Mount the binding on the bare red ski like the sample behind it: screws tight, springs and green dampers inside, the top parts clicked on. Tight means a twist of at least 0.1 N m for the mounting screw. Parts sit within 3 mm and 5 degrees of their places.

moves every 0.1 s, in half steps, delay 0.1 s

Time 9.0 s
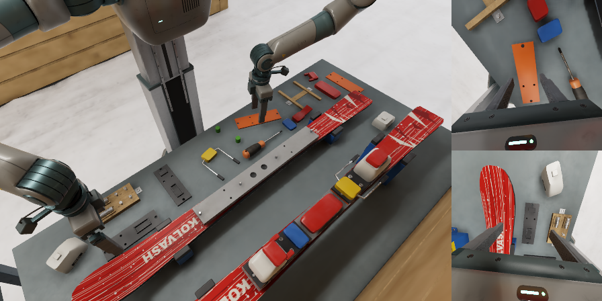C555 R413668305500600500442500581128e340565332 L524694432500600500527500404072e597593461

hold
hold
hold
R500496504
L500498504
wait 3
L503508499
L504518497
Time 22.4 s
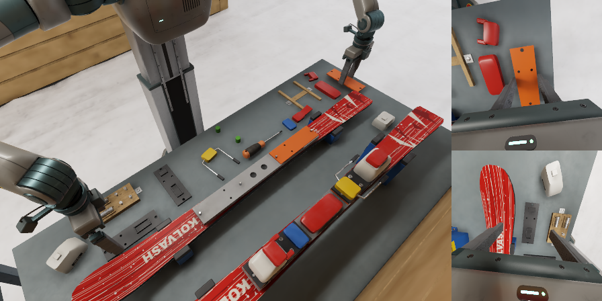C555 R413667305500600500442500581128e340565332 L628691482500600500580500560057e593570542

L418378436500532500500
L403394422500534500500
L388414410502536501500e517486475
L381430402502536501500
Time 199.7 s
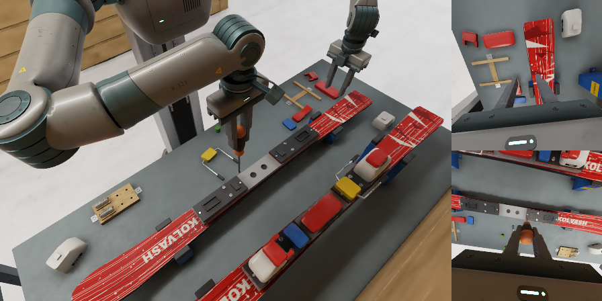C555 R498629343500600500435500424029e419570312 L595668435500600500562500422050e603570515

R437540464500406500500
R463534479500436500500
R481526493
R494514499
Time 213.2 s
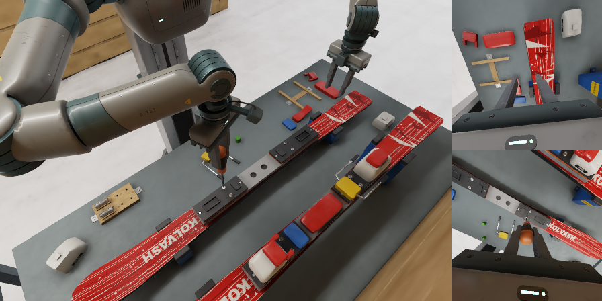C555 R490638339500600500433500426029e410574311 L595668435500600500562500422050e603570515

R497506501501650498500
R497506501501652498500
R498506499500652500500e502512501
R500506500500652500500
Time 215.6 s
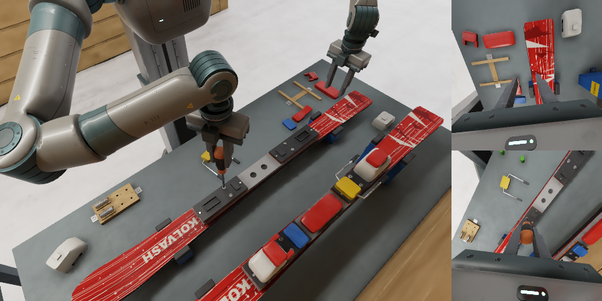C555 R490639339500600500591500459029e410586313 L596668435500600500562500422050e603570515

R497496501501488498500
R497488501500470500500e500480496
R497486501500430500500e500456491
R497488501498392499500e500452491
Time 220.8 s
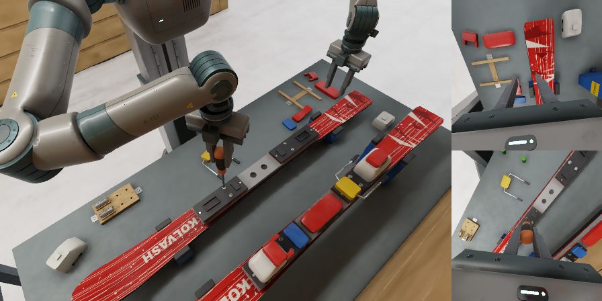C555 R490639339500600500591500460029e410584313 L595668435500600500562500422050e603570515

hold
hold
R496498498501488498500
R496490498501468498500
R498488499498428499500
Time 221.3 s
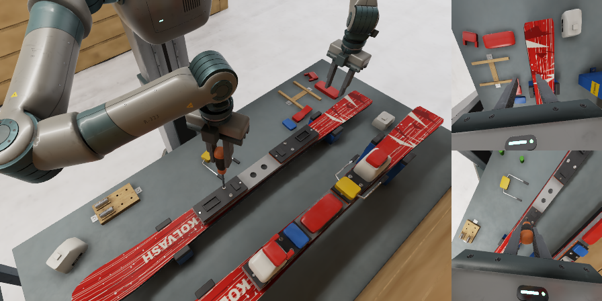C555 R490639339500600500591500459029e410584313 L595668435500600500562500422050e603570515

R499488502498392499500
R498492504498366499500
R498496504500356500500
R497498501500352500500e504480497
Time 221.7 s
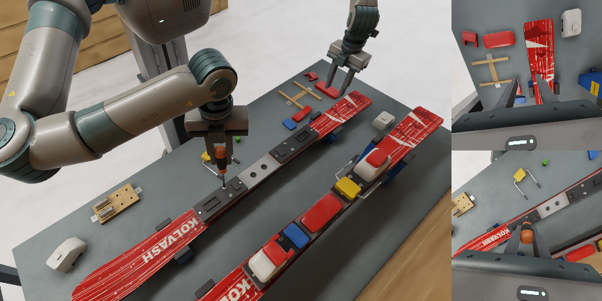C555 R490637339500600500598500520029e410581312 L596668435500600500562500422050e603570515

R497498501500350500500
R497498501500350500500
R497498501500350500500
R496498503500350500500
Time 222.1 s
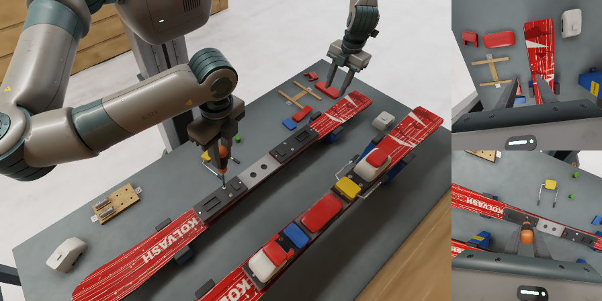C555 R490637339500600500558500581029e410579312 L596668435500600500562500422050e603570515

R496498503498350499500
R496498503498350499500
R497498501498350499500e501488498
R497498501500350500500
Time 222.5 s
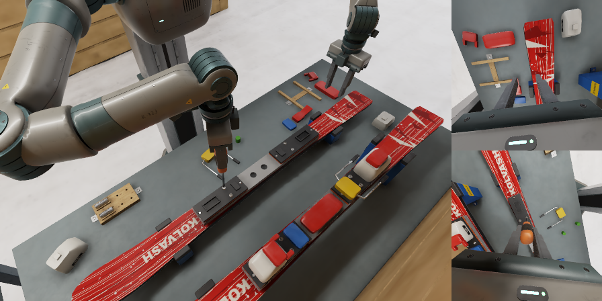C555 R490638339500600500467500594029e410577312 L595668435500600500562500422050e603570515

R497498501500350500500
R495498502500350500500
R495498502500350500500e501486498
R496498500498350499500
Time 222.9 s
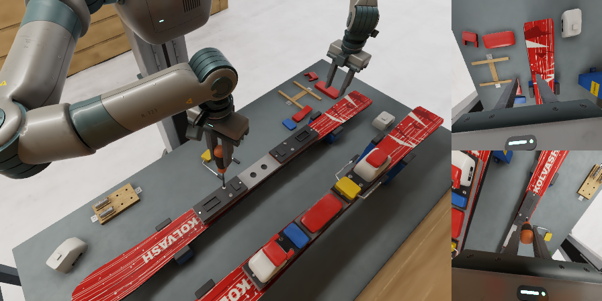C555 R490638339500600500407500537029e410575311 L596668435500600500562500422050e603570515

R497498501498350499500
R497498501500350500500
R497498501500350500500
R496498500500350500500
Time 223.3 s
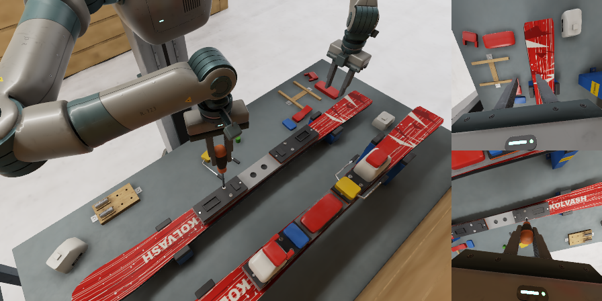C555 R490638339500600499407500463029e410574311 L595668435500600500562500422050e603570515

R496500500500360500500
R496508500500412500500e498496499
R497516501500476500500
R497514501500550500500
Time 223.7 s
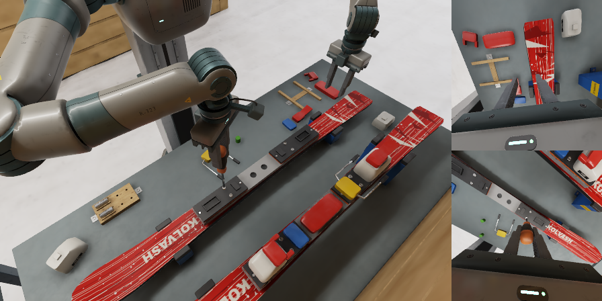C555 R490638339500600500459500409029e410573311 L595668435500600500562500422050e603570515

R497508501500602500500
R497508501500634500500
R497508501500646500500
R499508502500650500500
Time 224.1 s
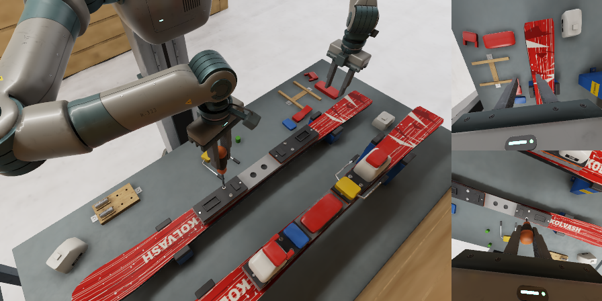C555 R490639339500600500426500433029e410574311 L595668435500600500562500422050e603570515

R499508502500652500500e504514502
R499508502501652498500
R498508499501652498500
R498508499501652498500
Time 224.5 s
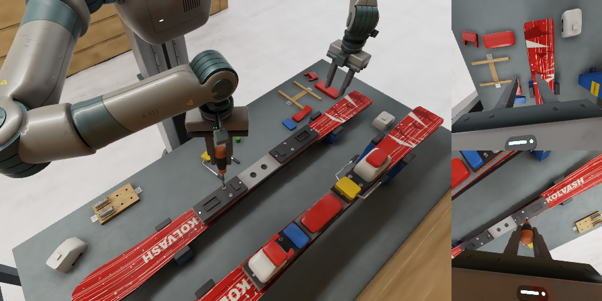C555 R490639339500600500402500522029e410576312 L595668435500600500562500422050e603570514

R498508499501652498500
R500508500500652500500
R500508500498652499500e501518503
R498508499498652499500e501516503
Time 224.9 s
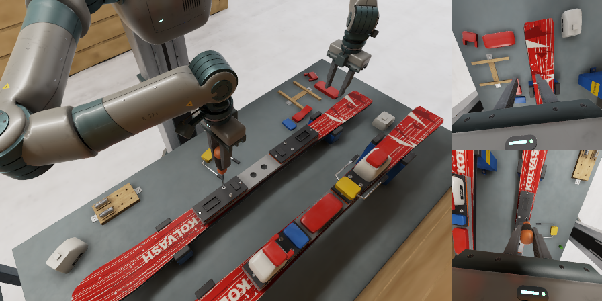C555 R490639339500600500443500582029e410578312 L595668435500600500562500422050e603570515

R498508499499652497500e496518503
R496508498499654497500e498520504
R497508496501654498500e498520504
R497508496501652498500
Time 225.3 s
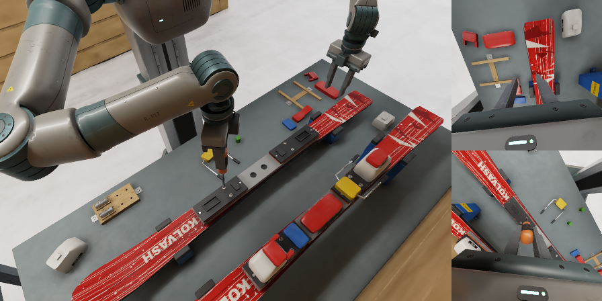C555 R490639339500600500525500597029e411580312 L595668435500600500562500422050e603570514

R497508496501652498500
R496508498498652499500
R496508500498652499500
R496508500498652499500
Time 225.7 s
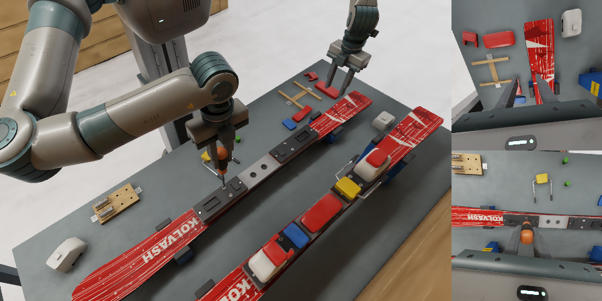C555 R490639339500600500590500544029e410583313 L595668435500600500562500422050e603571515

R496508500498646499500e500520504
R496508498499606497500
hold
R496508498501524498500
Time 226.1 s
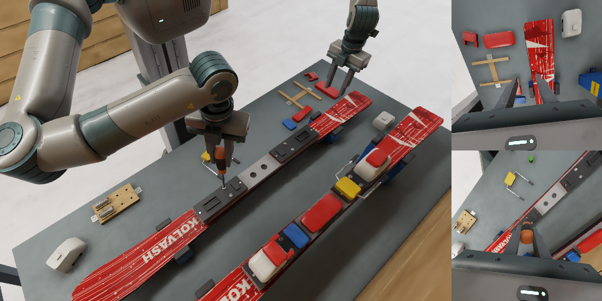C555 R490639339500600500593500463029e410586313 L595668435500600500562500422050e603570515

hold
hold
hold
R497498501498488499500
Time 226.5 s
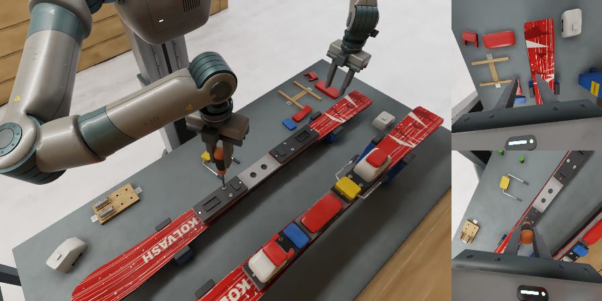C555 R490639339500600501591500458029e410586313 L595668435500600500562500422050e603570515

R497490501498468499500e502482496
R498488499498428499500e502458492
R498488499500392500500e500454491
R497492501500366500500e501466494
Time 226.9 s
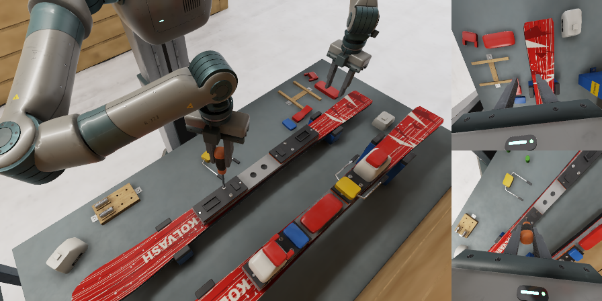C555 R490638339500600500596500474029e410583313 L596668435500600500562500422050e603570515

R496496503500356500500e504480497
R499498502500352500500
R499498502500350500500
R497498501500350500500
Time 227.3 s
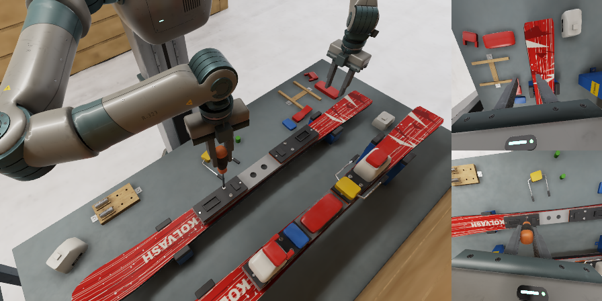C555 R490638339500600500587500549029e410579312 L595668435500600500562500422050e603570515

R496498503500350500500
R496498503500350500500e499486497
R496498503500350500500
R496498503500350500500
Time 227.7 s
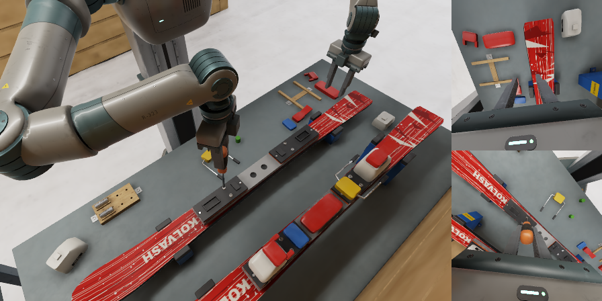C555 R490638339500600500519500598029e410577312 L596668435500600500562500422050e603570515

R496498503500350500500
R497498501498350499500
R497498501498350499500
R496498500500350500500e501486498
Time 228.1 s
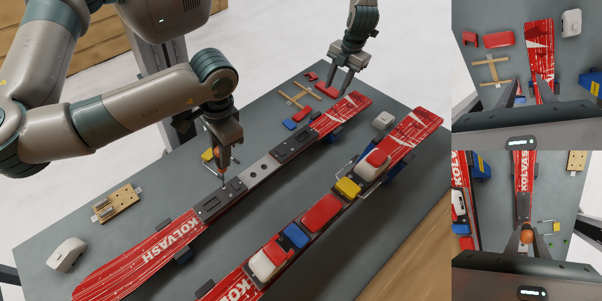C555 R490638339500600500430500572029e410575311 L596668435500600500562500422050e603570515

R495498502500350500500
R496498500500350500500
R497498501501350498500
R497498501500350500500
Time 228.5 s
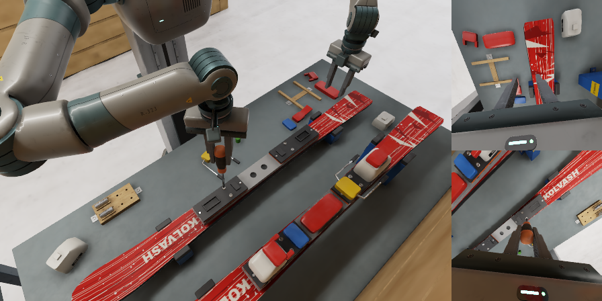C555 R490638339500600500400500505029e410573311 L595668435500600500562500422050e603570515

R496498500500350500500e503486499
R496498500500350500500
R497500501500360500500
R497508501500412500500
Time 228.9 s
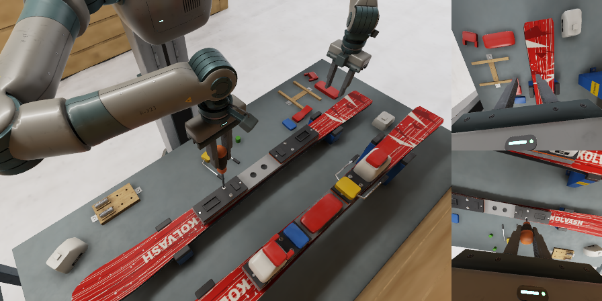C555 R490638339500600500431500428029e410571311 L595668435500600500562500422050e603571515

R497516501500476500500
R497514501500548500500
R497510501500598500500
R497508501500628500500
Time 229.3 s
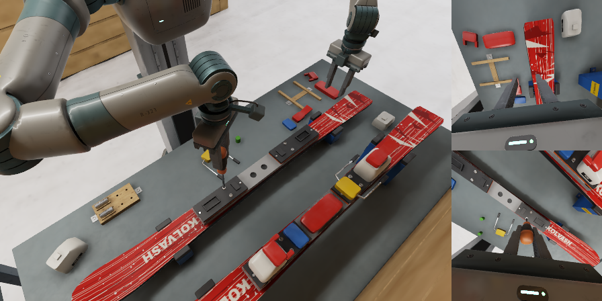C555 R490639339500600500454500411029e410572311 L595668435500600500562500422050e603570515

R497508501500640500500
R497508501500644500500e497516501
R497508501500646500500e504512502
R497508501500646500500e499514502
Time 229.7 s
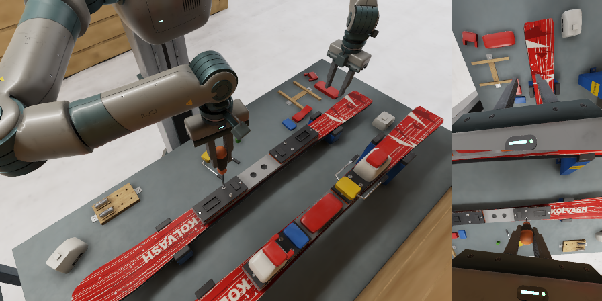C555 R490639339500600500406500466029e410574311 L595668435500600500562500422050e603571515

R497508501500646500500e499518502
R497508501500646500500e501518503
R497508501500646500500e499518502
R498508499500646500500e499518502
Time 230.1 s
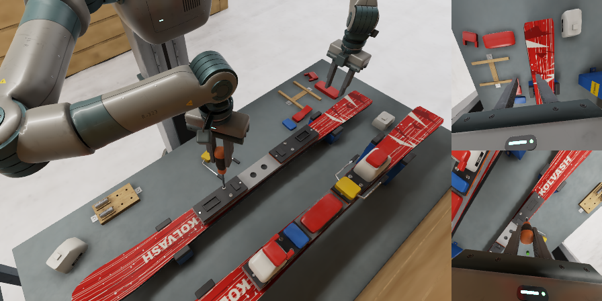C555 R490639339500600500411500546029e410576312 L595668435500600500562500422050e603570515

R498508499500646500500e499518502
R498508499500646500500e501518503
R498508499498638499500
R497508501498600499500
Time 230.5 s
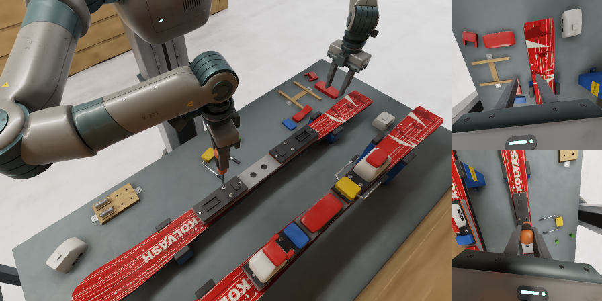C555 R490639339500600500473500596029e410577312 L595668435500600500562500422050e603570514

R497508501499558497500
R498508499501524498500
hold
hold
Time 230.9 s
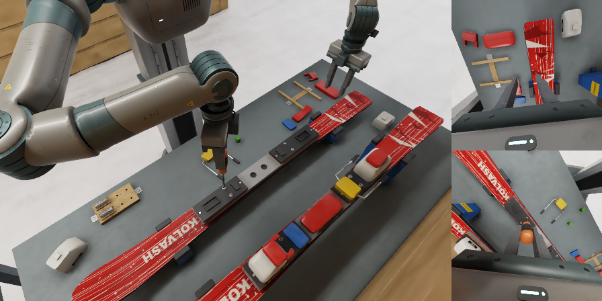C555 R490639339500600500515500599029e410579312 L595668435500600500562500422050e603570514

R497508501
R497508501499520497500
R497508501498552499500
R496508498501584498500
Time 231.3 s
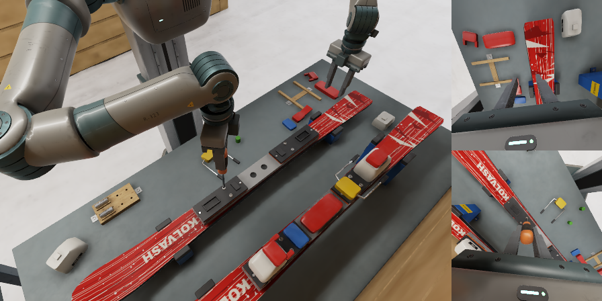C555 R490639339500600500520500598029e410579312 L595668435500600500562500422050e603570514

R496508498501602498500
R496508498501590498500
R496508498500560500500
hold
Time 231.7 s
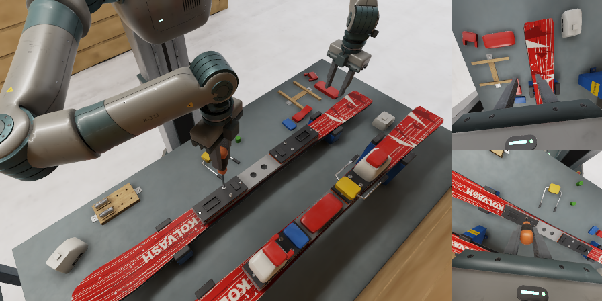C555 R490639339500600500563500577029e410581312 L595668435500600500562500422050e603570514

hold
hold
hold
R497506501499492497500
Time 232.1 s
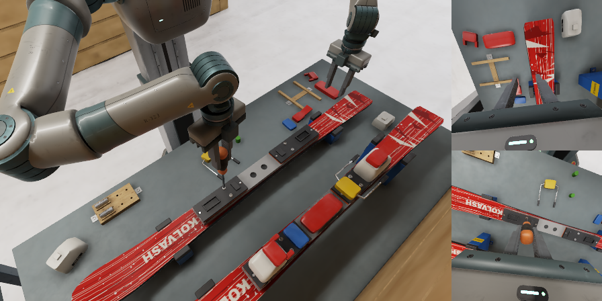C555 R490639339499600500569500573029e410581312 L595668435500600500562500422050e603570514

R497504501499480497500
R497494501499480497500
R497482501500482500500
R498478499500468500500e500480496
